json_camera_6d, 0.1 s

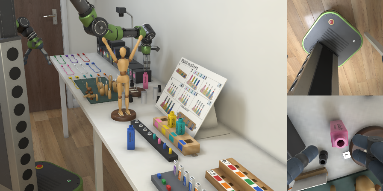R 13 -173 2142, 0 96 29, 13 29 -95, 46, tips 0 -32 145, 12 31 146, -12 31 147. L -639 -199 2085, -1 94 34, 100 1 1, 126, tips 0 75 145, 12 -74 147, -12 -74 147. Base. Camera 697, 1 -94 -34
{"right": {"position": [0.013, -0.173, 2.142], "rotation": [0.992, -0.036, 0.122, 0.127, 0.290, -0.948], "gripper": 0.046, "thumb": [0.000, -0.032, 0.145], "index": [0.012, 0.031, 0.146], "middle": [-0.012, 0.031, 0.147]}, "left": {"position": [-0.639, -0.199, 2.085], "rotation": [-0.004, -0.340, 0.940, 1.000, 0.009, 0.008], "gripper": 0.126, "thumb": [0.000, 0.075, 0.145], "index": [0.012, -0.074, 0.147], "middle": [-0.012, -0.074, 0.147]}, "base": [0.000, 0.000, 0.000]}

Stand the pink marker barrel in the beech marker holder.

{"right": {"position": [0.013, -0.172, 2.140], "rotation": [0.991, -0.037, 0.126, 0.131, 0.291, -0.948], "gripper": 0.046, "thumb": [0.000, -0.032, 0.145], "index": [0.012, 0.031, 0.146], "middle": [-0.012, 0.031, 0.147]}, "left": {"position": [-0.639, -0.199, 2.086], "rotation": [-0.004, -0.340, 0.940, 1.000, 0.009, 0.007], "gripper": 0.126, "thumb": [0.000, 0.075, 0.145], "index": [0.012, -0.074, 0.147], "middle": [-0.012, -0.074, 0.147]}, "base": [0.000, 0.000, 0.000]}
